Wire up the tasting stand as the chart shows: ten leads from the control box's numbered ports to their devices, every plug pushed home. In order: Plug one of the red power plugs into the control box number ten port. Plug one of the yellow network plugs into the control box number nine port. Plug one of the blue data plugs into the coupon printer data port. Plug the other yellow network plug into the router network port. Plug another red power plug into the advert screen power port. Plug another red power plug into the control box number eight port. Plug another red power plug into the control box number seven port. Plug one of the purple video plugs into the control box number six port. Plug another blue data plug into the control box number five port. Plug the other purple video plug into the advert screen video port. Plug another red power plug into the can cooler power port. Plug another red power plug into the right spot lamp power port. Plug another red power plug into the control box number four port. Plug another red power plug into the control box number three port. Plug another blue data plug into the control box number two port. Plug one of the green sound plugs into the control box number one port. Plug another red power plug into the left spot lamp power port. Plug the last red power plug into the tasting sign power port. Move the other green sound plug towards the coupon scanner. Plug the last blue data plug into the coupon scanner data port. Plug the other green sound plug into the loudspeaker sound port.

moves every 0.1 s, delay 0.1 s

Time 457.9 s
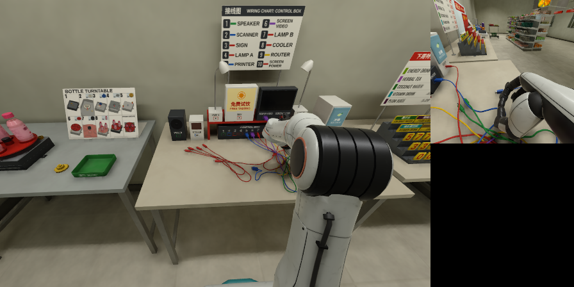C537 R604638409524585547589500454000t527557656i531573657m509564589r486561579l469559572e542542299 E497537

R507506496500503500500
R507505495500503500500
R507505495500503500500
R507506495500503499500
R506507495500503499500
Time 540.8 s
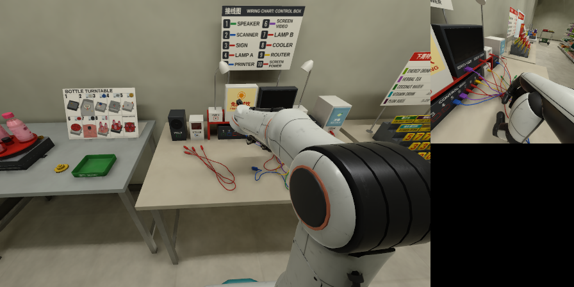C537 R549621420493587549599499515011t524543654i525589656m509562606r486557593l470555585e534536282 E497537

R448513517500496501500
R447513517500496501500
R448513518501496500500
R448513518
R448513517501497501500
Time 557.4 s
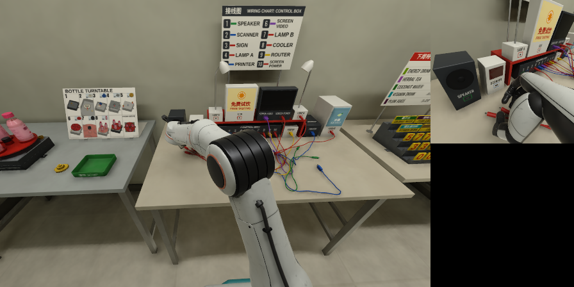C537 R459642443466585540574499567011t525544654i525590657m509562605r486557594l469556585e509553310 E497537

R497510504
hold
hold
hold
hold
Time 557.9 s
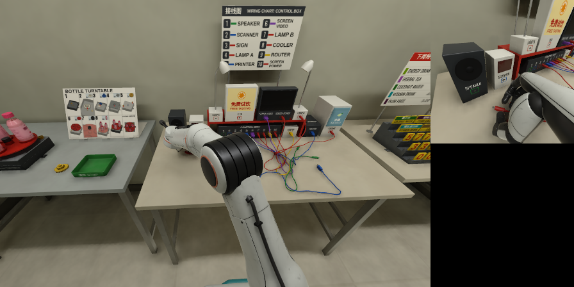C537 R455648445464585539572499569011t525544654i525590657m509562605r486557594l469556585e507556314 E497537

R501500500
R502500501499499500500
R503501502
R503501502500499500500
R503502502500499500500
R503502502500499500500
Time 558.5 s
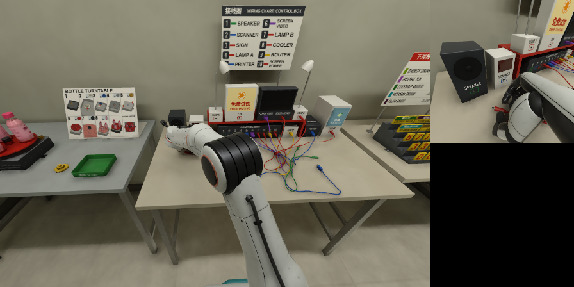C537 R456649446464585537571499570011t525544654i525590657m509562605r486557594l469556585e507557315 E497537

R503502502500499500500
R502501501
R501501500
R501502500
R501503499
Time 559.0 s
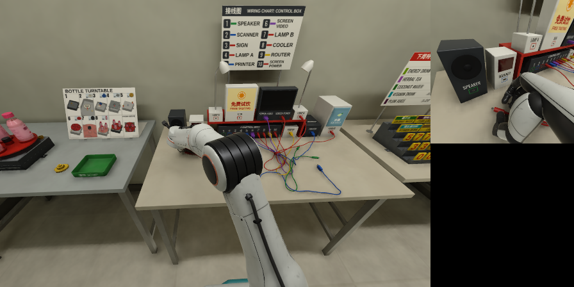C537 R457650447464586537570499571011t525544654i525590657m509562605r486557594l469556585e507557316 E497537

R501503499
R501502499
R501502500
R501503500
R501503499
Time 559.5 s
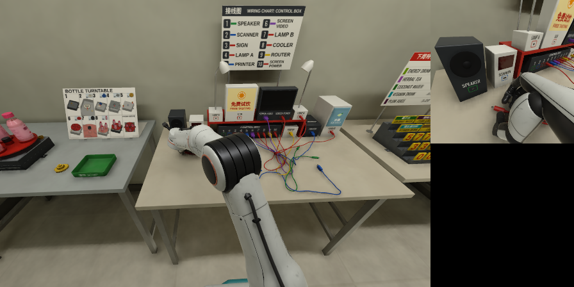C537 R457653448464586537570499571011t525544654i525590657m509562605r486557594l469556585e507558316 E497537

R502502499
R501502499
hold
R501499499t499500501
Ri499500501
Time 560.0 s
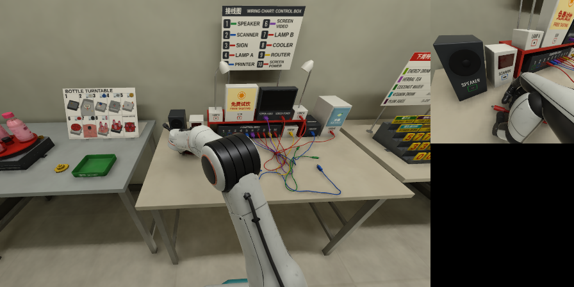C537 R457653448464586537570499571011t525544654i525590656m509562605r486557594l469556585e507558317 E497537

hold
hold
hold
hold
Rt500504500i501495500
Rt500505500
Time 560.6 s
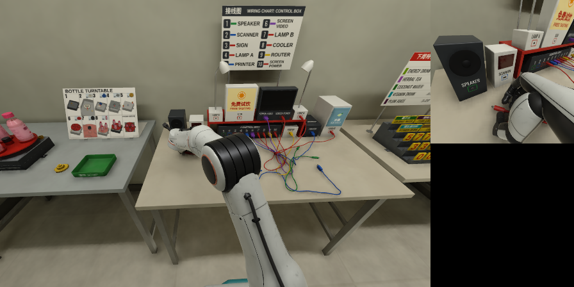C537 R457653448464586537570499571011t524544655i525590657m509562605r486557594l469556585e507558317 E497537

Ri501495500
R501500499t499503500i500495500
Ri500495500
Rt499503500i500495500
Rt500503500i501494500
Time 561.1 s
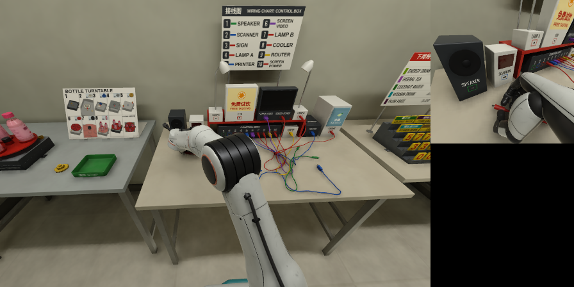C537 R457653448464586537570499571002t525549655i526583657m509561605r486557594l469556585e507558317 E497537

Rt500504500i501494500
Rt500501499i501497499
Rt500506497i501494496m500500497r500500497l501500497
Rt500509496i501492495m500500495r500500496l501501496
Ri501492496r500500496
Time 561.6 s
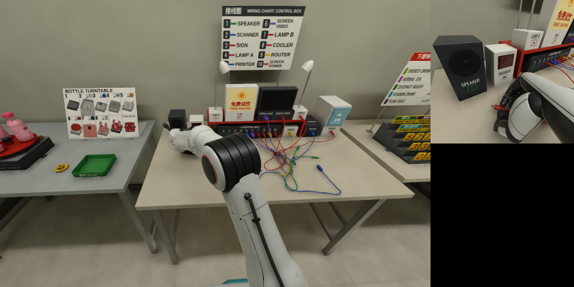C537 R457653448464586537570499571000t525550655i527579658m509561605r486557594l469556585e507558317 E497537

Rm500500495r500500496l501501496
Rm500500496r500501496
Rm500500496r500501496l501501497
Rm500500496r500501496l500501497
Rm500500496r500501496l500501497
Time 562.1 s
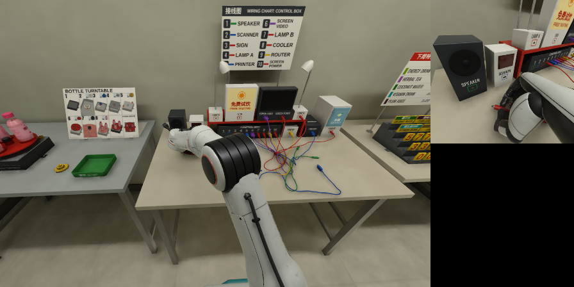C537 R457653448464586537570499571000t525551654i526578657m509562597r486558586l470557578e507558317 E497537

Rm500500496r500501496l500501497
Rm500501496r500501496l500501497
hold
Rm500502498r499502498l500500498
hold
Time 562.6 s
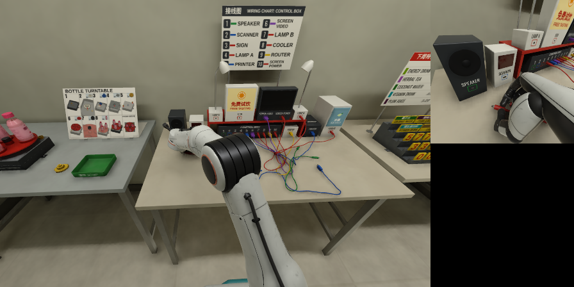C537 R457653448464586537570499571000t525551654i526578657m509562591r486559581l469559574e507558317 E497537

hold
hold
R502492497t501509496i502491495
R504484495501501500500t501512495i502488494
R504478495i502489494m500500499
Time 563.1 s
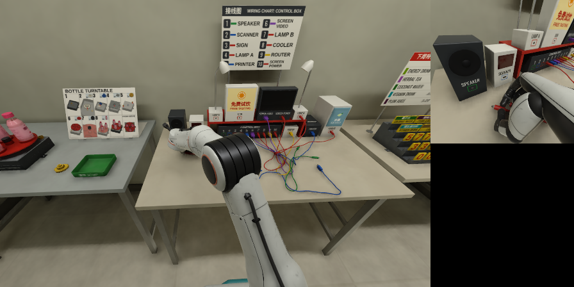C537 R457653447464586537570499571000t524551655i526578657m509564590r485560579l469559572e507558316 E497537

R504478494500501500500t501508497i501493496r500501499
R508479490500503500500t501506497i501494497
R512478486500504500500
R514477484500504500500
R514477483500504500500t501508497i501493496
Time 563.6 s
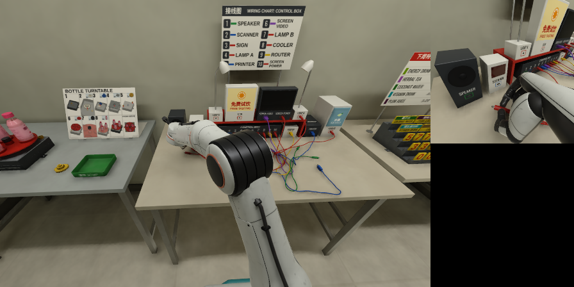C537 R461641443465585539573498568000t524551655i526578657m509564589r486561579l469559572e510552310 E497537

R514478482499504500500t501509496i501492495
R514478483499504500500t502510496i502490495
R514478484499504500500t502512495i502489494
R515479483499504500500t502513494
R518481482500505500500i502488494
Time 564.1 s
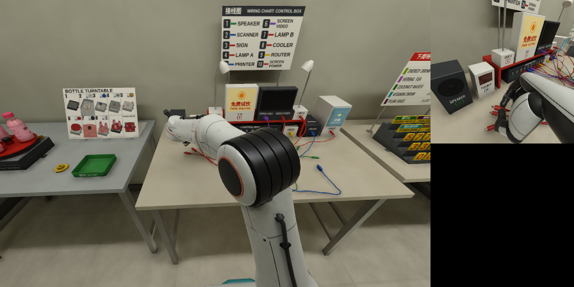C537 R468630434468585542578499562000t524552655i526578657m509564589r486561579l469559572e515545300 E497537

R521485480500507500500
R522486479499508500500
R522487479499508499500
R523487480499508499500
R523487480500508500500
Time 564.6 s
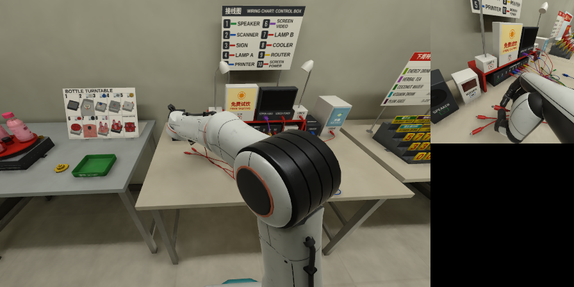C537 R479622424473585546586499552000t524552655i526578657m509564589r486561579l469559572e521540290 E497537

R523486480500509500500
R522488481499509500500
R524495486499509499500
R527503492499510499500
R528507496499511500500
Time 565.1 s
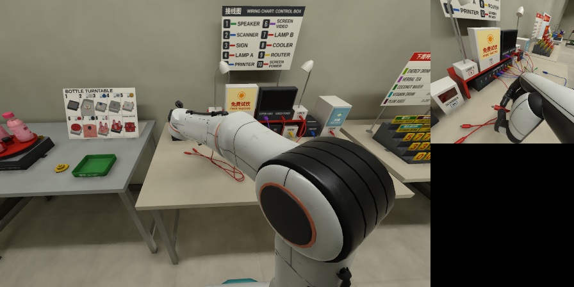C537 R492616414481585550593499538000t524552655i526578657m509564589r486561579l469559572e526537282 E497537

R528508497500511500500
R528507496500511500500t501511495i502490494
R526506496500511499500t501509496i502491495
R516504497499507499500i501492496
R506502498i502491495
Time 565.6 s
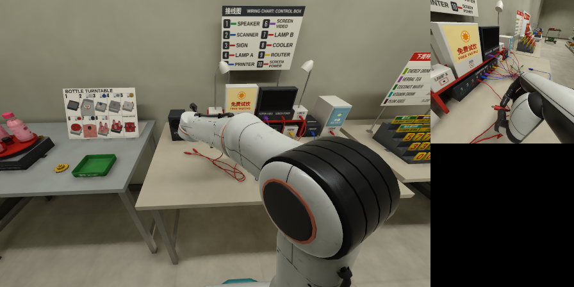C537 R507620413490585552598500519000t524552655i526578657m509564589r486561579l469559572e527537282 E497537

Rt501508496i501492496
Rt501506497i501495497
R502500500
R507504502499501499500
R514510505499503499500i501494497
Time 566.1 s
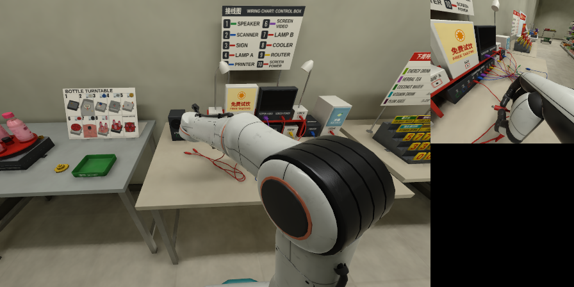C537 R508621412492585552599500516000t524551655i526578657m509564589r486561579l469559572e527537283 E497537

R519515510498504498500
R522518513498503496500
R524520517497503494500
R524521521498503494500t501507497i501493496
R523521526499503494500t501506498i501494497
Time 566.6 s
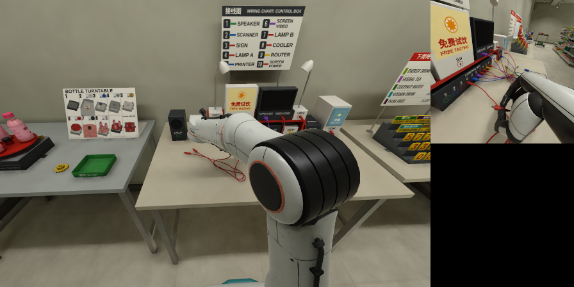C537 R519629418500588548599494511000t524551655i526578657m509564589r486561579l469559572e524540292 E497537

R520520530499503494500t501507497i501493496
R516517534500502494500t501508497i501492496
R512515538502501495500t502510496i502491495
R509511539503500495500t502511495i502490494
R506509539504500495500t502512495i502489494
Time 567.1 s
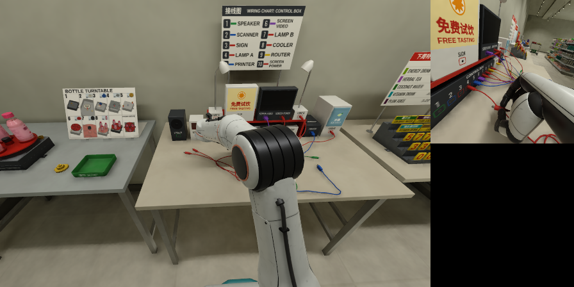C537 R529640436511588546599484507000t524552655i526578657m509564589r486561579l469559572e520550311 E497537

R504507538505500496500t502512494i503488493
R503506536505499497500
R501503532505499498500
R500501526505500498500
R499499514
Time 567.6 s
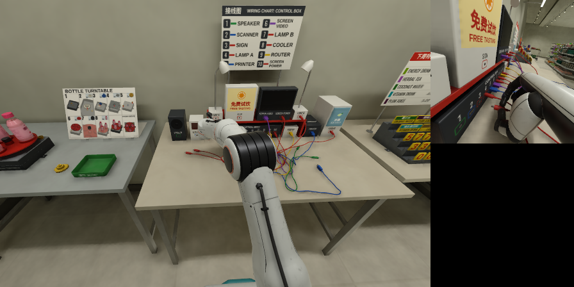C537 R531644456517585551597477506000t524552655i528578657m509564589r486561579l469559572e517563326 E497537

hold
Rt501510495i500490494
Rt501507497i499493497l500501500
R500499500501499500500t501506497i499494497
hold
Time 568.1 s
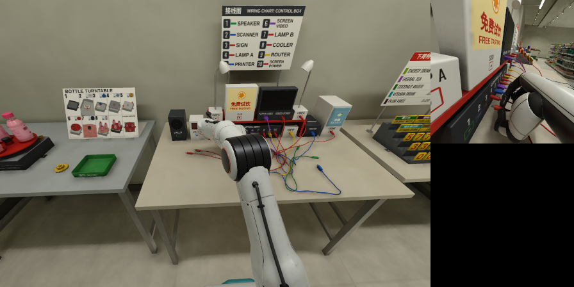C537 R531644460518583553597476505000t524552655i527578657m509564589r486561579l468559572e517566328 E497537

hold
hold
R501499504502502501500
R501500508503504501500
R500500508t501507497i501493497
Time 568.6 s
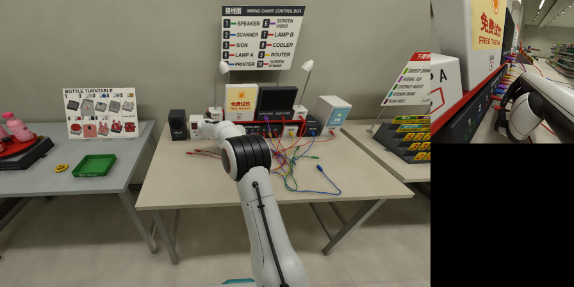C537 R531644461518582554597476505000t524551655i526578657m509564589r486561579l468560572e517566329 E497537

R500499505t501509496i502492495
R500498504501500500500t501508497i501493496
R500499504t501507497i501494497
R500499503
R501498503
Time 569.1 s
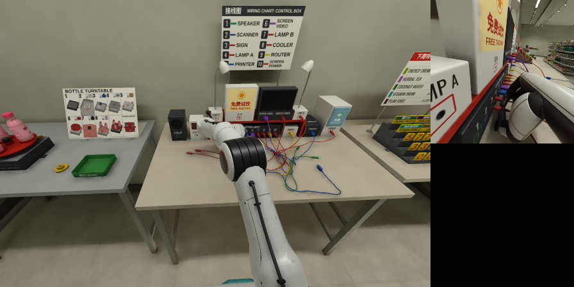C537 R531644465519581555597477501000t524551655i526578657m509564589r486561579l468560572e516570332 E497537

Ri501493497
Rt502509497i502492496
Rt502510496i502490495
Rt502511495i502489494
R500499501t503512494i502488493
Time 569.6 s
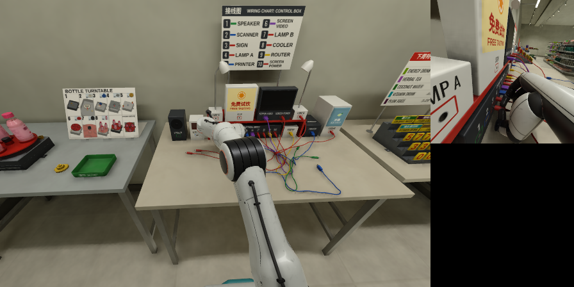C537 R531644466519581556597477501000t523552655i526578657m509564589r486561579l468560572e516570332 E497537

Rt503516492i503485491m500500501r500500501l501499501
R500498503t504522488i504479487
R499498506501500500500t505523488i505478486
R499497508501501500500r500500499l501500500
R498497509
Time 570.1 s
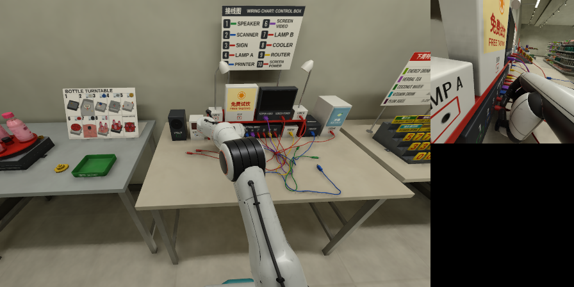C537 R531644466519581556597477501000t523552654i526578657m509564589r486561580l469559573e516571333 E497537

R498497510t505523488
R499497509
R499497509
hold
hold
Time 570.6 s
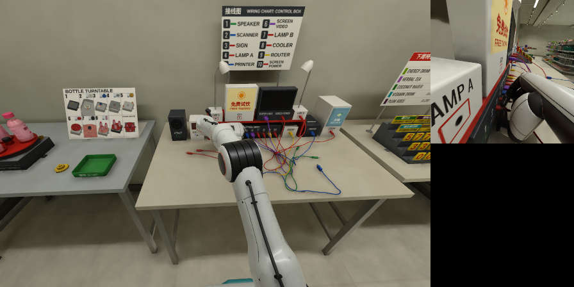C537 R530644469520581556597477499000t520553654i526579657m509564589r486561579l469559572e515574335 E497537

R500498503t504512495i503488493
R500498499t501500500i500499500
R500499499t500499500i500501500
R500499500500500501500t500498500i499502500
Rt500498500i500502500
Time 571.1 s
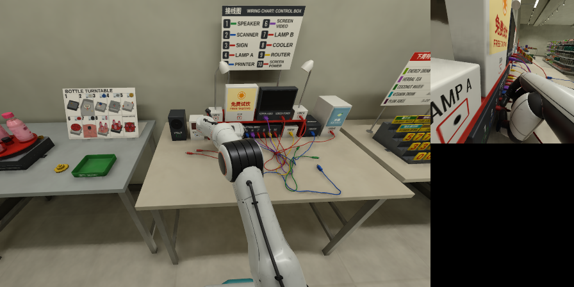C537 R530644468519580556597477499000t520552654i526579658m509564590r486561579l469559572e515573334 E497537

Rt500497500i500503500
Rt502492500i499510499m500499506r500498505l501498504
Rt503494500i499508499m500498510l500498504
Rt503497500i499505499m500498511r500496506l501497508
Rm500500508r500498507
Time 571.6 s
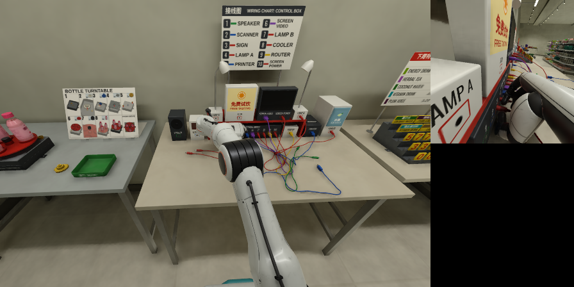C537 R530644468519581556597478499010t522545654i525589657m509562595r486559583l469557576e515573334 E497537

R501498498t502499501i500501500m500500503r500499506l501500504
R500493493500500499500t501493501i499506500m500500503r500501505l501500502
R500487487499500500500t500492500i499507500m500500503r500500503l500500503
R502484482499499506500r500500503
R505486479498497512500l500500502
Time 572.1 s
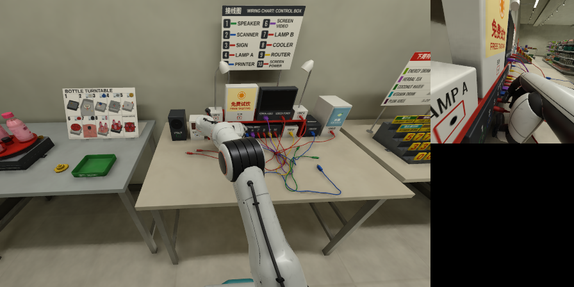C537 R530641466519581556597477499018t524539655i524595657m509562604r486557592l470556582e516570332 E497537

R507487479497496515500
R507487477497496515500
R506486470498495510500
R505485463499493503500
R504484459499492500500
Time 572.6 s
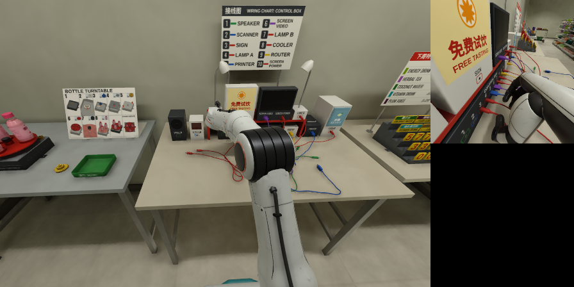C537 R531635453497584554600499507022t523536654i524597657m509562605r486557594l469556584e524553317 E497537

R504485460499493499500
R505486460499493499500
R505487461499492500500
R509495463499489500500
R514504465499485500500
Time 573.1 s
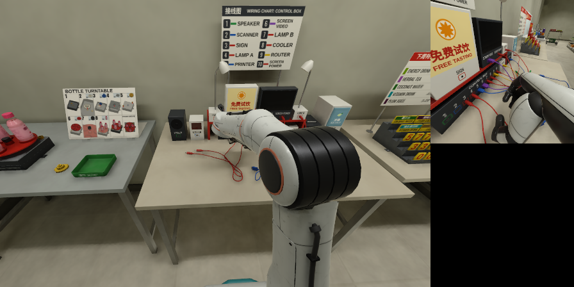C537 R533628431489584553598498522022t523536654i524597657m509562605r486557594l469556584e530540293 E497537

R516508466499484500500
R516508466499484500500
R515508466500483500500
R515508467500484500500
R514510475500486500500
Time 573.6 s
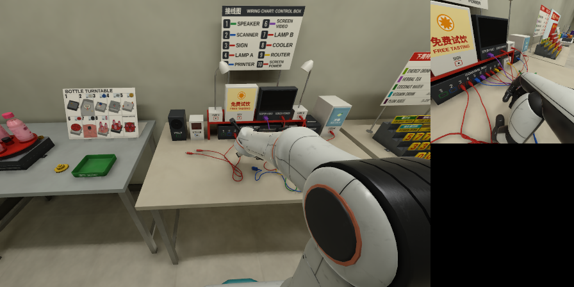C537 R540633413475585546586498550022t523536654i524597657m509562605r486557594l469556584e536535272 E497537

R513513484499488500500
R510512490499491500500
R507508493500494500500
R505506493500495500500
R506506494500495500500
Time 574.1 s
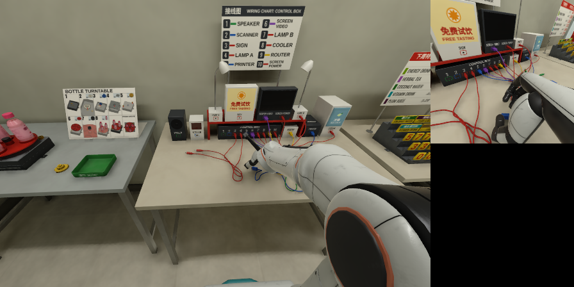C537 R545639404466585540574498567022t523536654i524597657m509562605r486557594l469556584e536534265 E497537

R505503497
R502501498500499500500
hold
hold
R499503497499501500500
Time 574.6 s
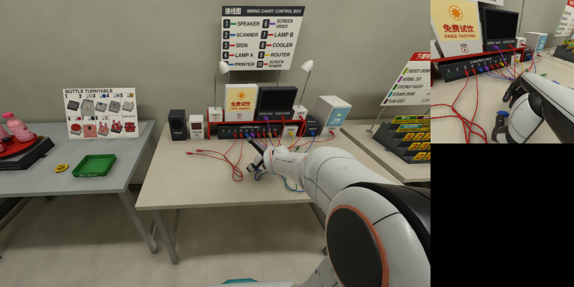C537 R546641402464585538571498571022t523536654i524597657m509562605r486557594l469556584e536534265 E497537

R497507494
R496509493499501500500
R495508493
R495508493499502500500
R495509493
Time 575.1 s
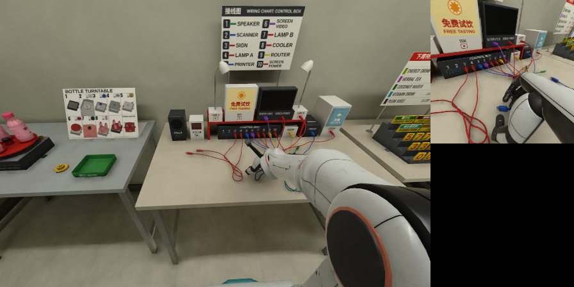C537 R544644399465586537571499570022t523536654i524597657m509562605r486557594l469556584e536534265 E497537

R497509496
R499509498
R500506500
hold
hold
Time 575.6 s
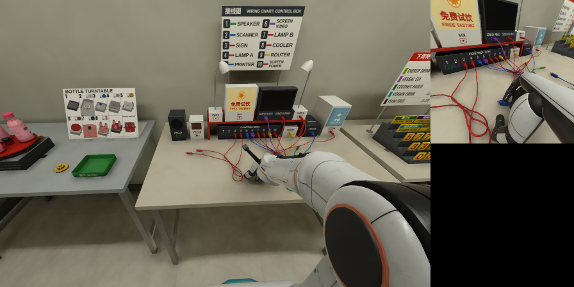C537 R543648398465586537572500569022t523536654i524597657m509562605r486557594l469556584e536534266 E497537

hold
hold
hold
R500500500
hold
hold
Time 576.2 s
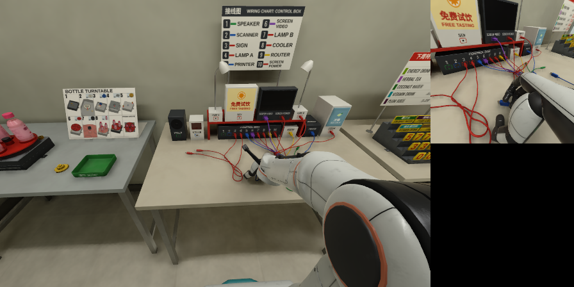C537 R543649398465586537573500569022t523536654i524597656m509562605r486557594l469556584e536534266 E497537

hold
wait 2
R500501499
R500502499
R500503499
R500503500
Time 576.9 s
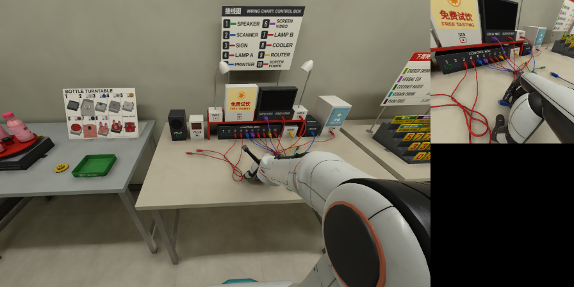C537 R543649398465586537573500569022t523536654i524597656m509562605r486557594l469556584e536534267 E497537

R500503500
R500502500501501500500
R500503499
R500499499500500500500
Ri499502501
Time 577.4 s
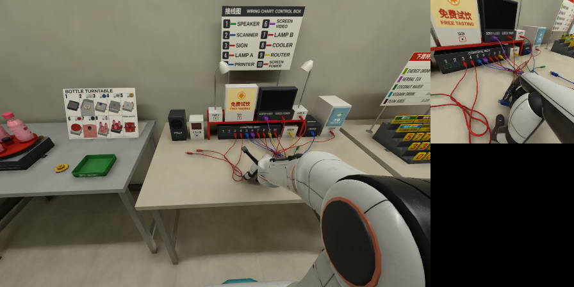C537 R543650398466586538573499568021t523536654i524596655m509562605r486557594l469556584e537534268 E497537

hold
hold
hold
hold
hold
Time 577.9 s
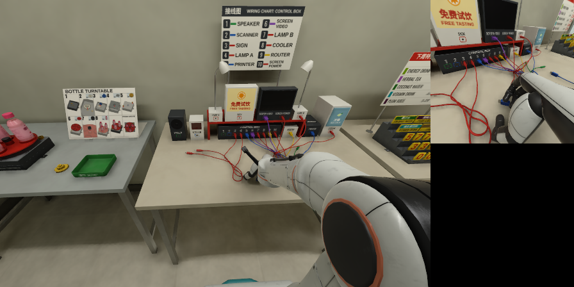C537 R543650398466586538573499568022t524536654i524597656m509562605r486557594l469556584e537534267 E497537

hold
R502499501
R504499503
R504499504i500500501
R504499503
R504499503
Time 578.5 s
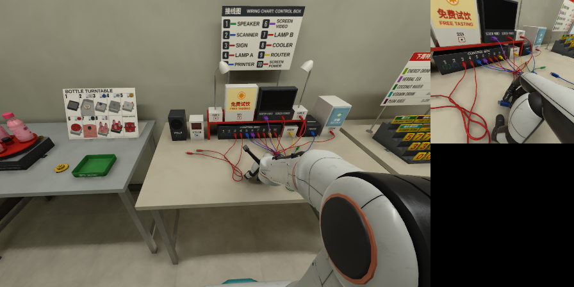C537 R544650399466586538573499568022t524536654i524597657m509562605r486557594l469556584e537534269 E497537

R504500503
R504501504
R504502503
R504503503
R503504502
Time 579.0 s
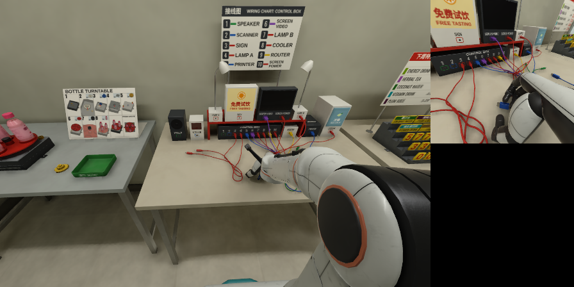C537 R547650401466586538573499569022t524536654i524596656m509562605r486557594l469556584e537535271 E497537

R502504501i499501500
R501503500i499501500
R501500500i500500499
hold
Ri500499500
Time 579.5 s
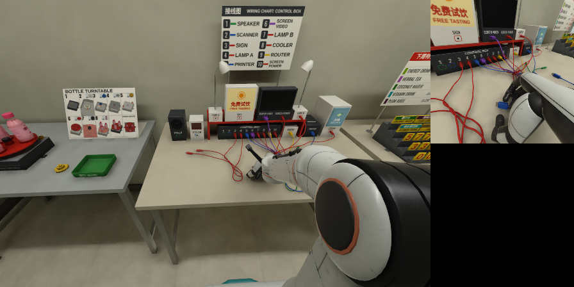C537 R547651402466586537573499568022t524536654i524598657m509562605r486557594l469556584e537535273 E497537

hold
hold
hold
hold
R504500501t500503500i500497500
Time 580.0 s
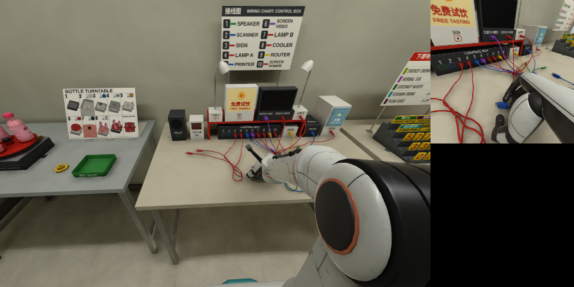C537 R547651402466586538573499568022t524536654i524597657m509562605r486557594l469556584e537535273 E497537

R507500502500499500500t501505499i501495498m500500499r500500499l501500499
R508500503t500502501i500498500m499500500r500500501l501500500
R508500503500499500500t501503499i501496498m500500499r500500499l501500499
R505502501t501509497i502490497m500500496r500500496l500501497
R502504500500500499500t500499500i500499500m500500501r499500500l500500501
